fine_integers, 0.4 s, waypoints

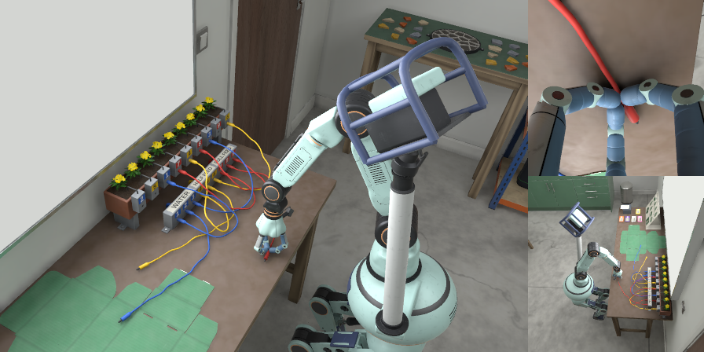R 311 104 2, -3 13 -99, -69 72 12, 3, tips 0 -4 133, 10 8 133, -10 6 132. Base. Camera -55 1090 1228, 29 -70 -65, -89 -44 8
31098,10387,186,-11575,28940,2119,294,0,-357,13340,1037,805,13328,-1025,565,13164,0,0,0

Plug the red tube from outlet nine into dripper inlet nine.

31100,10380,2048,-11569,28937,2117,0,0,881,12273,-733,-410,11861,537,-357,11841,8,1,1
